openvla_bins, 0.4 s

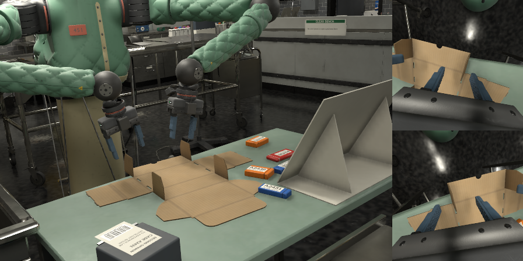R -209 56 1326, 24 89 39, 80 -41 44, 82. L -47 15 1419, -12 98 16, 85 2 52, 60. Base. Camera 504, -6 -96 -28

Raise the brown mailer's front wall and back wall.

121 119 123 113 83 125 190 138 122 113 118 177 138 138 128 128 128
